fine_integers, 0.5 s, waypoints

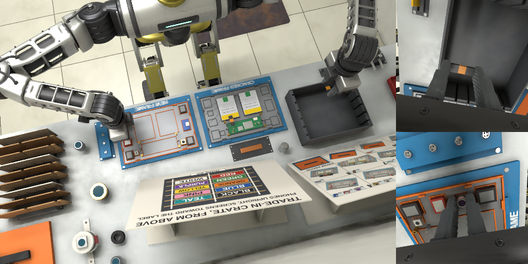R 316 -239 18, 0 0 -100, -100 0 0, 13. L 362 395 99, 0 0 -100, 100 -1 0, 33. Base. Camera 668 -67 989, -29 5 -96, 25 97 -2
31635,-23872,1798,-22166,22258,17,1282,36174,39477,9915,22312,22109,47,3316,0,0,0

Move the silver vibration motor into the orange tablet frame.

31605,-23858,1454,-22166,22255,15,1027,36169,39460,9932,22313,22109,47,2924,-13,-1,1
